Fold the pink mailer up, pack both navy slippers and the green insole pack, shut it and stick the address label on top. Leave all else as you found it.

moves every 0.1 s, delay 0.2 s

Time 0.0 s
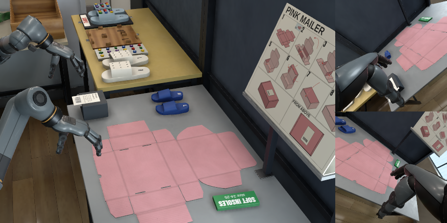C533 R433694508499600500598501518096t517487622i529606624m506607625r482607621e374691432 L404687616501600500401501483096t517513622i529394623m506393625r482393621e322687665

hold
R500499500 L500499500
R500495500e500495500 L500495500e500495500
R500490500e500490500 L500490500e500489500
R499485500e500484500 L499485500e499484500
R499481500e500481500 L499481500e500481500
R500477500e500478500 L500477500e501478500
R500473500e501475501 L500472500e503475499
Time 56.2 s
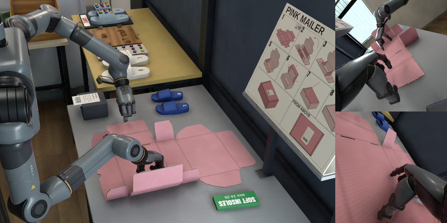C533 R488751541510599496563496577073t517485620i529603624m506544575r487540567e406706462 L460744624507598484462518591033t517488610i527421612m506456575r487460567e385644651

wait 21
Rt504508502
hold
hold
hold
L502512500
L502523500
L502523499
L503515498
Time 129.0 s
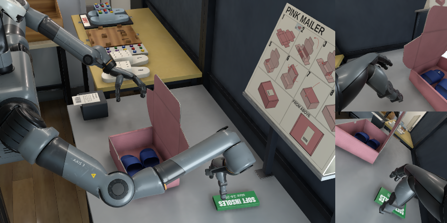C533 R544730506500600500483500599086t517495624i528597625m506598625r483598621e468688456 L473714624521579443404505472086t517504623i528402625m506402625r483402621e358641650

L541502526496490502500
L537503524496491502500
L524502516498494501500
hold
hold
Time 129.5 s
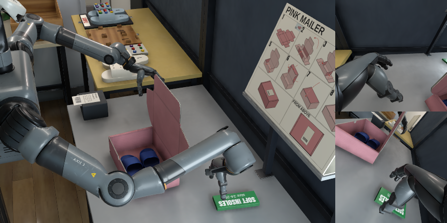C533 R544730506500600500483500599086t517495624i528597625m506598625r483598621e468687456 L492715636527575440410499457086t517504623i528402625m506402625r483402621e369656653

hold
L500500499500500500500
L501500500
B504500500
B516500500
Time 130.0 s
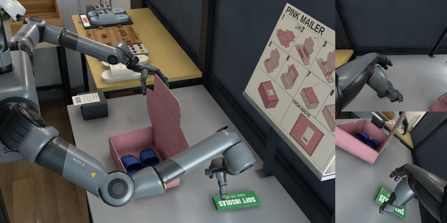C533 R544730506500600500483500599086t517495624i528597625m506598625r483598621e468687456 L492715636528575441410499456086t517504623i528402625m506402625r483402621e369657653

B530500500
B537500499
B532500499
B517500499
hold
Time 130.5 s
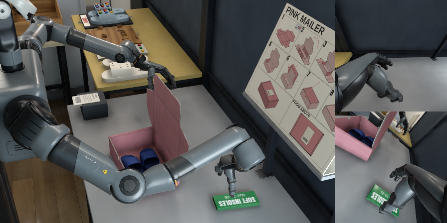C533 R559731510499600500483500599086t517495624i528597625m506598625r483598621e481687460 L507716641527575440410498456086t517504623i528402625m506402625r483402621e383657657

hold
hold
hold
hold
hold
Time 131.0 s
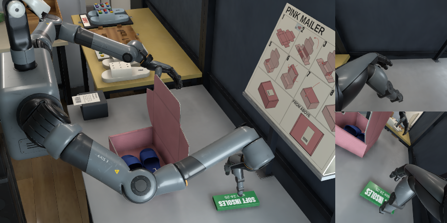C533 R557728509501600500484500599086t517495624i528597625m506598625r483598621e482687460 L505714640528575441410500457086t517504623i528402625m506402625r483402621e383656657

hold
hold
hold
R500515499t500502500m500498500
R504533499m500499500r500497500
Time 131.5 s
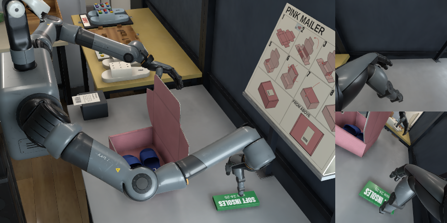C533 R558729510500600500483500599086t517495624i528597625m506598625r483598621e482687461 L506715641528575441410499456086t517504623i528402625m506402625r483402621e384657657

R503537498t500507501i500497500m500498500
R501531499t500501500i500499500m500499500
R499527499t500505501i500498500m500498500
R499524500t500498499m500499500
R500519500
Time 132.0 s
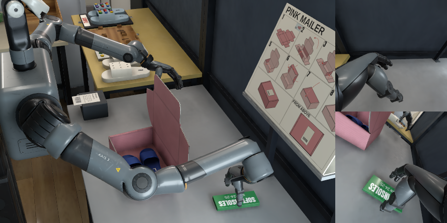C533 R559746509500600500484500599079t517500624i528595625m506596625r483595621e482690465 L507715641528575441410499456086t517504623i528402625m506402625r483402621e384657657

R500512500
R500506500t500499500
hold
Rm500501501
hold
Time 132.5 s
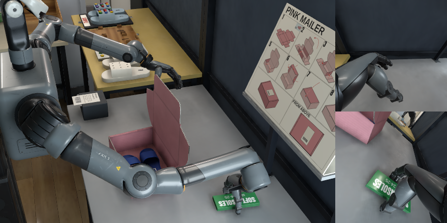C533 R559751510500600501483499599080t517498623i528595625m506595624r483595621e482690467 L506715641528575441410499456086t517504623i528402625m506402625r483402621e384657657

Rt500503500i500499500m500497501r500498500
R500502499t500505500i500497500m500494501r500496500
Rt500505500
R500502498t500505500i500497499r500496500
R500502498t500505500i500497500m500495500r500496500
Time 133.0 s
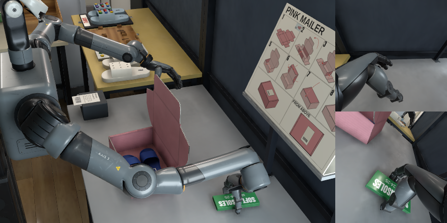C533 R559751510500600501483499599074t517502624i528592625m506593625r483592621e482691467 L507715641528575441410499456086t517504623i528402625m506402625r483402621e384657657

Rt500505500i500496500m500495500r500496500
Rt500505500i499495500m500495500r500496500
Rt500505500m500495500r500496500
Rt500505500i500496500m500495500r500496500
Rt500505500i500495500m500495500r500495500
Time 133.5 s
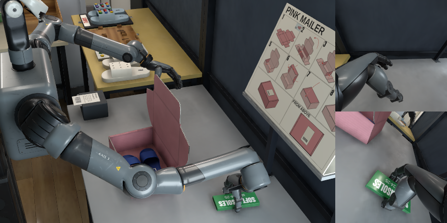C533 R559751510500600500483500599062t517508623i527586625m506588624r484586621e482691467 L507715641528575441410499456086t517504623i528402625m506402625r483402621e384657657

Rt500505500m500495500r500495500
Rt500499500i500495500m500495500r500500499
Rt500499500i500499500m500495500
Rt500501500m500500501r500500499
Rt500510500i500496500m500499500r500499500
Rt501518499i499492500m500497500r500498500
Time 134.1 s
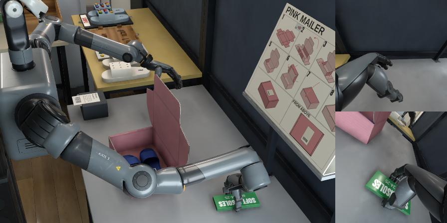C533 R559751510500600500483500599058t517508623i527584625m506583624r484584620e482691467 L507715641528575441410499456086t517504623i528402625m506402625r483402621e384657657

Rt501523497i499488499m500494499r500497500
hold
Rt502521497i499487499m500492499r500496500
Ri499486499
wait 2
R500496499
R500487498
R501475499
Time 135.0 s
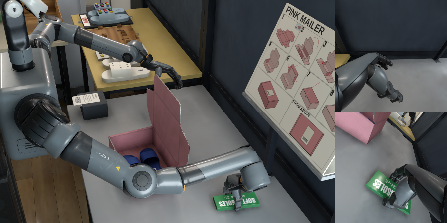C533 R559751510500600500483500599054t517512624i527582625m506583624r484582621e482691466 L507715641528575441410499456086t517504623i528402625m506402625r483402621e384657657

R500468499
R499462499500501500500
R497460498500503500500
R492462492500510500500
R485465485501517500500
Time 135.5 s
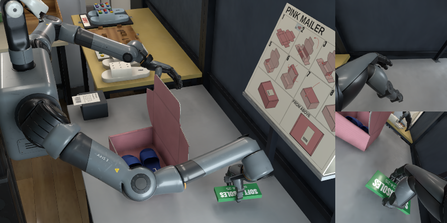C533 R559733509500600500485501599054t517512624i527582625m506582624r484582621e481689460 L507715641528575440410499456086t517504623i528402625m506402625r483402621e384657657

R479474479501523500500
R475481476500528500500
R474486475500529501500
R476488478501527501500
R485493487500517500500
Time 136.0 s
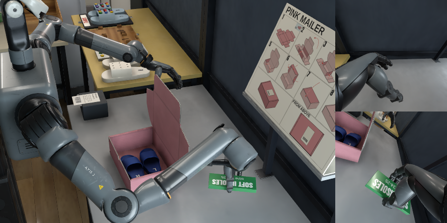C533 R549721500501600500524500597054t517512624i527582625m506582624r484582621e465697441 L507715641528575440410499457086t517504623i528402625m506402625r483402621e384657657

R495498496500506500500
hold
R501501500
hold
B491500500
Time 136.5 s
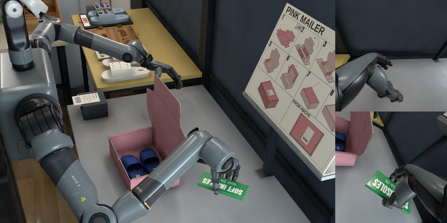C533 R544718495501600500543499590054t517512624i527582625m506582624r484582621e459698437 L507715641528575441410499457086t517504623i528402625m506402625r483402621e384657657

B476500500
R497498499500500500500 B461500500
B451500500
B447500500
B450500500
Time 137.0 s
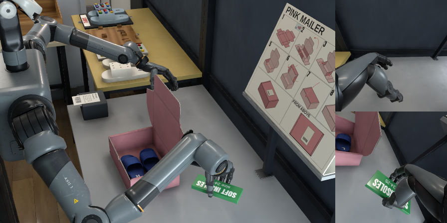C533 R533719492500600500543500590054t517512624i527582625m506582624r484582621e445698432 L496716637527575440410498457086t517504623i528402625m506402625r483402621e370657653

B459500500
B473500500
B489500500
hold
hold
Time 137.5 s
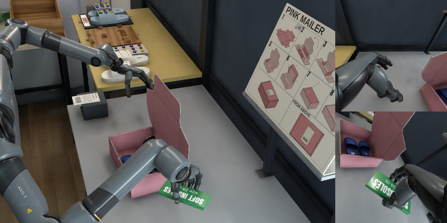C533 R511717485501600500543499590054t517512624i527582625m506582624r484582621e428698427 L475715630528575441410499456086t517504623i528402625m506402625r483402621e352657647

hold
hold
hold
R499500500
hold
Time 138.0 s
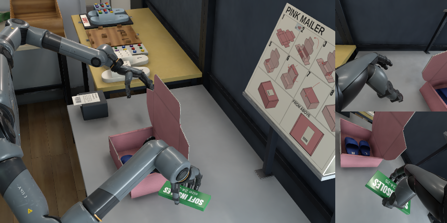C533 R512718485500600500543500590054t517512624i527582625m506582624r484582621e428698427 L475715631528575441410499456086t517504623i528402625m506402625r483402621e353657647

hold
hold
R499498500t500521497i499488499 L499498500
R500494500e500494500 L500494500e500494500
R500486500e500486500 L500486500e500486500
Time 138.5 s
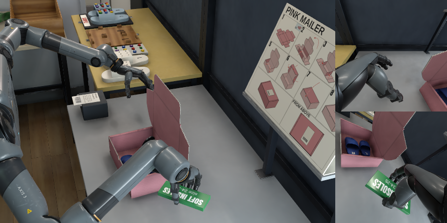C533 R512718485500600500543500590054t517512624i527582625m506582624r484582621e428698427 L476715631528575441410499456086t517504623i528402625m506402625r483402621e353657647

R500478500e500480500 L500479500e500480500
R499474499e501478500 L499475500e499477500
R499475499e501478500 L499475500e499477500
R500479500e500479500 L500479500e500479500
R501487501e499482500 L500487500e501484500
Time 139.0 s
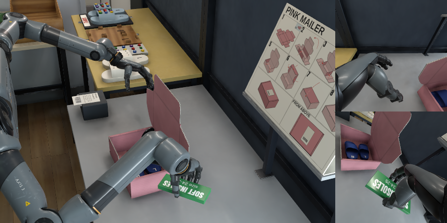C533 R512708485500600500543500590054t516512624i527582625m506583625r484583621e428688427 L476705631528575441410499456086t517504623i528402625m506402625r483402621e352646647

hold
R500500500t502521497
hold
hold
hold
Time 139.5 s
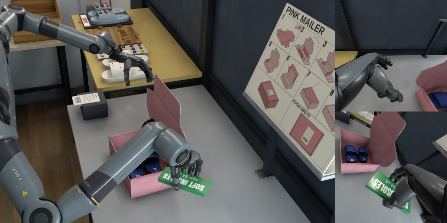C533 R512704485500600500543500590054t516512624i527582625m506583625r484582621e428684427 L476701631528575441410499456086t517504623i528402625m506402625r483402621e353642647

R485508516500508500500
R471516532500516500500
R465519539500519500500
R465518540500519500500
R466519540500518500500e480523516 L500500500
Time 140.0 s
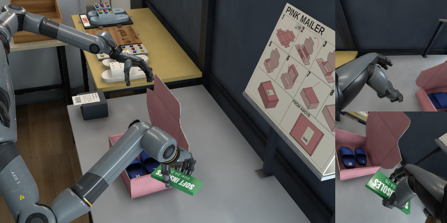C533 R503709496500600500559500580054t516512624i527582625m506583625r484582621e421690428 L476701631528575441410499457086t517504623i528402625m506402625r483402621e353642647

R468518540500517500500e482522522
R471515542500516500500e488520525
R475512544500514500500
R481508545500511499500
R485506545500508499500
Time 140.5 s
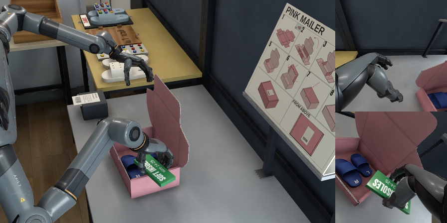C533 R487718519500600500581500558054t516512624i527582625m506583625r484582621e414701440 L476701631528575441410499457086t517504623i528402625m506402625r483402621e353642647

R488504544500507500500
R489502544500506500500
R489502545500505500500
R490502545500505500500
R490503545501506500500
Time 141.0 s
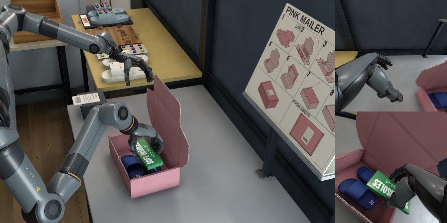C533 R481720543500600500588500547054t516512624i527582625m506583625r484582621e418705459 L476701631528575441410499456086t517504623i528402625m506402625r483402621e353642647

R491506541501505500500e509496530
R494518526500503500500e506497514
R498530509e498501500
R500535500e493504493
R500534498t503521497e493503493
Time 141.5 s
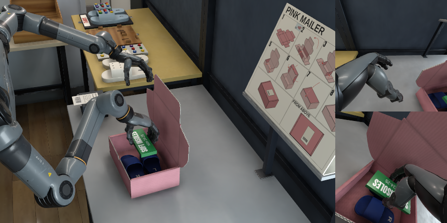C533 R478730561500600499592500540054t516512624i527582625m506583625r484582621e421704471 L476701631528575441410499456086t517504623i528402625m506402625r483402621e353642647

R500525499
R499516500
R499508500
hold
hold
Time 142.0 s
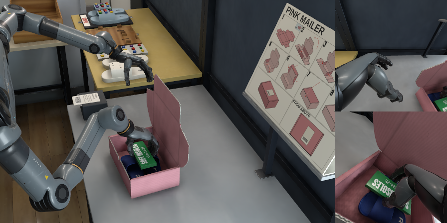C533 R478739560500600500592500540054t518512624i527582625m506582624r484582621e419705469 L476701631528575441410499457086t517504623i528402625m506402625r483402621e353642647

Rt500511499i500494500m500497500r500498500
Rt499500500i500499500m500499500r500499500
Rt500499500i500501500m500501500r500501500
Rt500499500i500502500m500502500r500502500
Rt500499500i500502500m500503500r500503500
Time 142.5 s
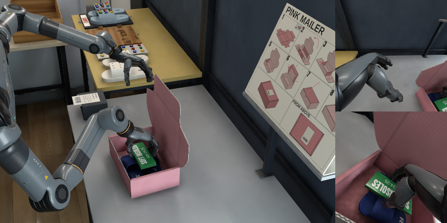C533 R478739560500600500592500540057t517509624i527583625m506583625r484582621e419705469 L476701631528575441410499456086t517504623i528402625m506402625r483402621e353642647

Rt500498500i500503500m500503500r500503500
Rt500491500i501508500m500509500r499508500
Rt500490500i501509500m500513500r499509500
Rt500493500i501506500m500509500
Rm500502500
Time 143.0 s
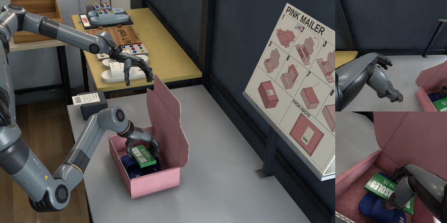C533 R478739560500600500592500540077t517501624i528593625m506595625r483592621e419705468 L476701631528575441410499457086t517504623i528402625m506402625r483402621e353642647

Rm500498500
hold
R500499500
R500497500
R500492500
R500485500
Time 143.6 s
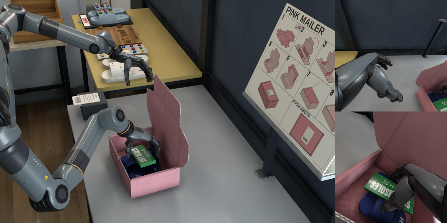C533 R478738560500600500592500540078t517499624i528594625m506594625r483594621e419705469 L476701631528575441410499456086t517504623i528402625m506402625r483402621e353642647

R500480500
R499476500
R498471499
R497467499
R497473499
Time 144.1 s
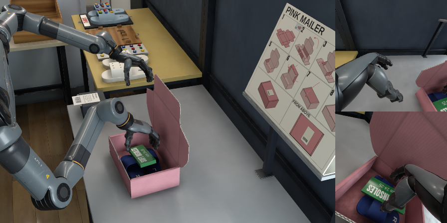C533 R477727560500600500592500540078t517499624i528594625m506594625r483594621e420705470 L476701631528575441410499456086t517504623i528402625m506402625r483402621e353642647

R498487500
hold
hold
R512495475505501502500t500502500i500499500m500497500r500496500 L505498486t500497500i500503500m500503500r500501500
R524489450511502504500t500508500i499493500m500492500r501491500e491503458 L510497472t500491500i499508500m500508500r501507500
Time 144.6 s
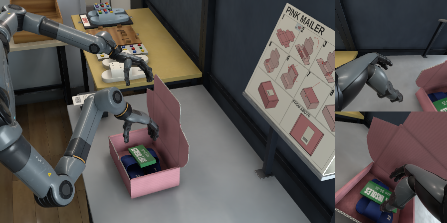C533 R477721560500600500592500540078t517499624i528594625m506594625r483594621e421704471 L476701631528575441410499456086t517504623i528402625m506402625r483402621e353642647

R528488438514502506500t499511500i499490500m500488500r501487500e488502452 L512496464t500487500i499512500m500512500r501511500
R529487437514502506500t499511500i499490500m500488500r501488500 L511496466t500488500i499512500m500512500r501511500
R528487440513502505500t500510500i499490500m500488500r501488500 L507498480t500488500i499512500m500512500r501511500
R527487443512502505500t500510500i499489500m500489500r500495500 Lt500489500i499512500m500512500r501511500
R527488443512502506500t500509500i499490500m500495500r500495500 Lt500490500i499510500m500511500r501512499
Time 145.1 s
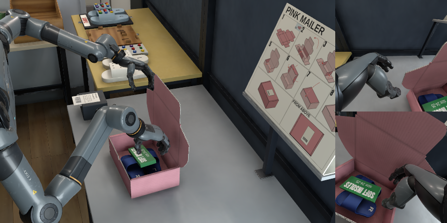C533 R490714530491597523593499537052t517512624i527582625m506579625r485578621e414705450 L480699616528576441410499457055t517489624i527418625m506417625r484415621e356648647

R528488441513503506500t500502500m500496500r500497500 Lt500497500i500505500m500505500r500505499
R529488441513503505500t500503500 Lt500498500i500503500m500503500r500505500
R531488447513502505500t500502499i500498499 Lt500498500
R536487472514502506500t501507499i500496499m500498500 Lt500499500i500502500
R540486500513502506500t500501500i500501500m500501500 Lt500494499i500505499m500503499
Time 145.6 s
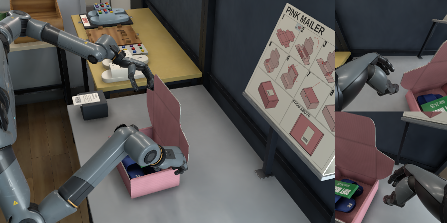C533 R506707498483586549594500533034t517521623i526571625m506572625r485572621e412701438 L480699616528575441410499457036t517480624i526428625m506427625r485427621e356648647

R540487521511502505500m500501500 Lt500499500i500501500m500501500
R535489529508502503500m500501500 Lt500499500i500499500
R520494521504501502500
R506498508
hold
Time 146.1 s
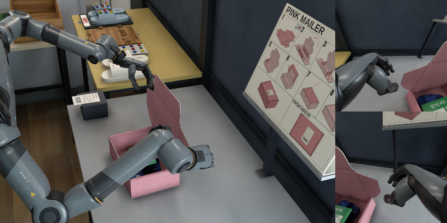C533 R522701507478576562595501531034t517522624i526572625m506572625r485572621e428696446 L480700617528575440410499456033t517478623i526429625m506428625r485428621e356648647

R499500500500501499500
hold
hold
hold
hold
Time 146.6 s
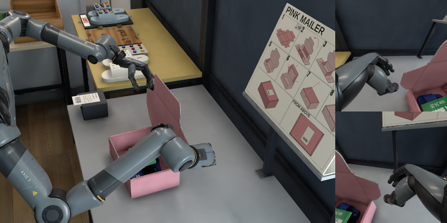C533 R523701507479576562595501531034t517521624i526572625m506572625r485572621e428696447 L480700616528575440410499457033t517478623i526428625m506428625r485428621e356648647

R499499499 L499499499
hold
L499500500
hold
hold
hold
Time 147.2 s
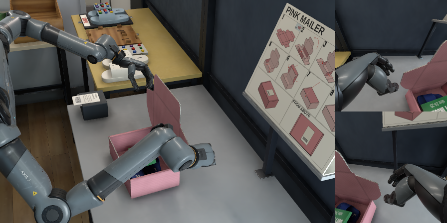C533 R522701507480576562595501531034t517521624i526572625m506572625r485572621e428696447 L480699616528575440410499457033t517478623i526428625m506428625r485428621e356648647

R495499515t500506500i499494500m500495500r500496500 L507500485t500495500i500505500m500505500r500505500
R490498530 L513500471
R487499535i499494500m500495500r500496500 L515500467i500505500m500505500r501506500
R487500532t500504500i499494500m500495500r500496500 L514499470t500496500i500505500m500505500r501506500
R487500529t500504500i499494500m500495500r500496500 L512499470i500505500m500505500r501506500
R487500527t500504500i499494500m500495500r500496500 L511499472t500497500i500505500m500506500r501506500
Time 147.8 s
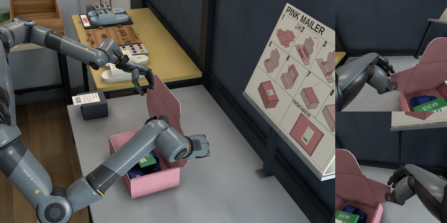C533 R518701520479576562595501530021t517528624i525565625m506566625r486568621e427699451 L485699604528575440410499457022t517473623i525434625m506435625r486435621e362656645

R492500517t500504500i499493500m500495500r500496500 L507500483t500496500i500505500m500506500r501506500
R497500506t500505500i499493500m500495500r500496500 L503500494t500496500i500505500m500506500r501506500
Rt500505500i499493500m500495500r500496500 Lt500496500i499505500m500506500r501506500
Rt500505500i500495499m500494500r500496500 Lt500496500i499506500m500506500r501506499
Rt500505500m500494500r500496500 L499500500t500496500i499506500m500505500
